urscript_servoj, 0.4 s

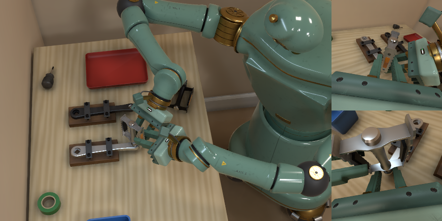R joints 137 60 -108 130 81 -87 106, 615 -255 846, 70 -5 -71, -6 -100 1, 27. L joints 111 2 -80 71 122 -41 -20, 627 -223 906, 8 -92 -38, -100 -8 0, 23. Torso joints 84. Camera 1229 377 2216, -44 -37 -81, -62 78 -2
servoj([2.3907, 1.0523, -1.8882, 2.2761, 1.4147, -1.5263, 1.8456]) # right
rq_move(192) # right
servoj([1.9367, 0.0319, -1.3904, 1.2360, 2.1329, -0.7134, -0.3419]) # left
rq_move(202) # left
set_torso([0.084])

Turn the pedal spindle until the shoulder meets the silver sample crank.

servoj([2.3200, 1.2735, -1.8006, 2.1621, 1.6152, -1.0435, 0.8030]) # right
servoj([2.2162, 0.0633, -1.7490, 1.4883, 1.5046, -0.3195, 0.4999]) # left
rq_move(208) # left
set_torso([0.082])
